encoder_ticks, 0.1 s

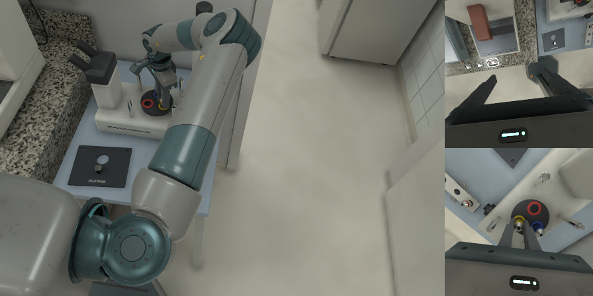R joints 109 15 -136 85 -63 54 103, 670 -115 123, 0 0 -100, 76 65 0, 24. L joints 0 129 29 119 137 -91 40, 378 362 511, 0 0 -100, 0 -100 0, 128. Torso joints 722. Base. Camera -90 -351 1032, 56 1 -83, 14 -99 8
3286,2215,505,3014,1329,2660,3223,24,2044,3519,2381,3401,3609,1013,2506,128,722,0,0,2048

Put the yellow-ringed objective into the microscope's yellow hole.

3243,2254,594,3016,1245,2725,2948,39,2042,3520,2381,3401,3609,1014,2506,128,722,0,0,2048
